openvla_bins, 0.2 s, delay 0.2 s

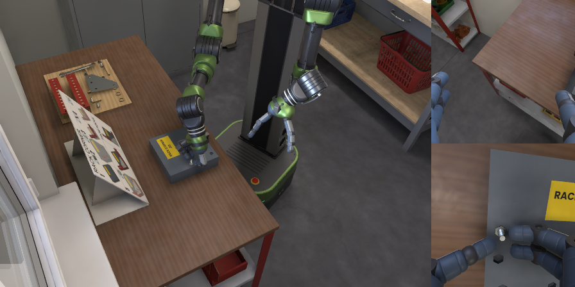R -87 63 1501, -20 62 76, -62 -68 39, 13, tips 0 -16 129, 12 15 131, -12 14 130. L 187 -9 1386, -29 94 17, -85 -34 40, 126, tips 0 75 145, 12 -74 147, -12 -74 147. Base. Camera 1229, 4 -67 -74

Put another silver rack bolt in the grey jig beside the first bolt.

128 126 126 128 128 128 28 128 128 128 128 128 128 128 128 128 128 128 128 128 128 128 255 128 128 128 128 128 128 128 128 128 128 128 128
